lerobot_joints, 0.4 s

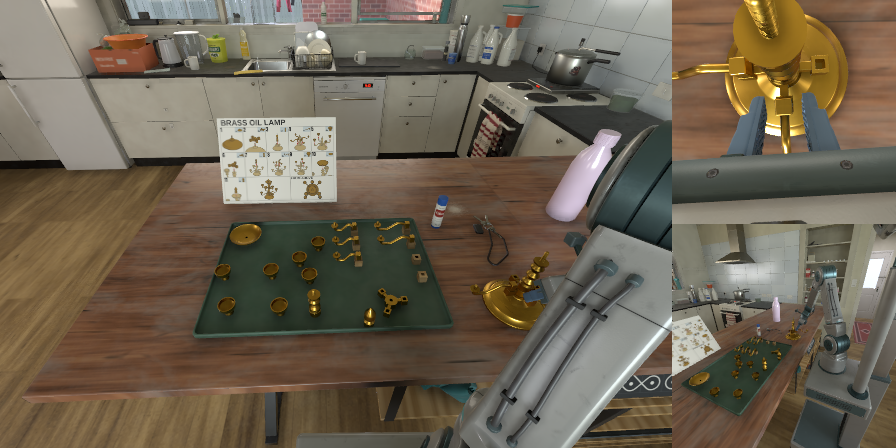R joints 38 20 -16 120 50 38 -99, 413 -317 978, 44 6 -90, 12 -99 -1, 30. Torso joints 521. Base. Camera 8 149 1542, 76 0 -65, -1 -100 0
{"j1.pos": 38.3, "j2.pos": 19.7, "j3.pos": -16.4, "j4.pos": 120.1, "j5.pos": 49.6, "j6.pos": 38.4, "j7.pos": -99.1, "grip.pos": 27, "t1.pos": 521.3, "forward.pos": 0.0, "left.pos": 0.0, "turn_left.pos": 0.0}

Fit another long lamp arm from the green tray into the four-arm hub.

{"j1.pos": 37.5, "j2.pos": 14.6, "j3.pos": -19.1, "j4.pos": 120.1, "j5.pos": 41.7, "j6.pos": 43.6, "j7.pos": -95.2, "grip.pos": 27, "t1.pos": 521.4, "forward.pos": 0.0, "left.pos": 0.0, "turn_left.pos": 0.0}
